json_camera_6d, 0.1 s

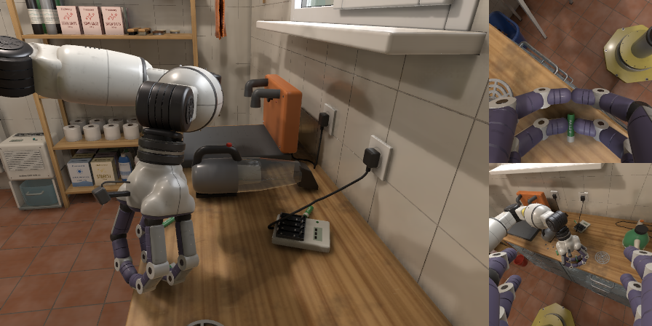R -349 -121 255, 56 35 75, 55 52 -65, 202, tips 29 -117 235, 29 116 235, -29 116 235, -29 -116 235. L -188 229 595, -14 98 12, -71 -18 68, 0, tips 29 12 211, 29 -11 211, -29 -16 211, -29 18 210. Camera 476, 1 -90 -43
{"right": {"position": [-0.349, -0.121, 0.255], "rotation": [0.617, -0.781, -0.099, 0.553, 0.519, -0.651], "gripper": 0.202, "thumb": [0.029, -0.117, 0.235], "index": [0.029, 0.116, 0.235], "middle": [-0.029, 0.116, 0.235], "ring": [-0.029, -0.116, 0.235]}, "left": {"position": [-0.188, 0.229, 0.595], "rotation": [-0.694, -0.009, -0.720, -0.706, -0.184, 0.683], "gripper": 0.000, "thumb": [0.029, 0.012, 0.211], "index": [0.029, -0.011, 0.211], "middle": [-0.029, -0.016, 0.211], "ring": [-0.029, 0.018, 0.210]}}

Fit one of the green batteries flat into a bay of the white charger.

{"right": {"position": [-0.349, -0.121, 0.255], "rotation": [0.617, -0.781, -0.099, 0.553, 0.519, -0.651], "gripper": 0.202, "thumb": [0.029, -0.117, 0.235], "index": [0.029, 0.116, 0.235], "middle": [-0.029, 0.116, 0.235], "ring": [-0.029, -0.116, 0.235]}, "left": {"position": [-0.188, 0.230, 0.595], "rotation": [-0.694, -0.013, -0.720, -0.707, -0.183, 0.684], "gripper": 0.000, "thumb": [0.029, 0.011, 0.210], "index": [0.029, -0.008, 0.209], "middle": [-0.029, -0.011, 0.210], "ring": [-0.029, 0.015, 0.209]}}
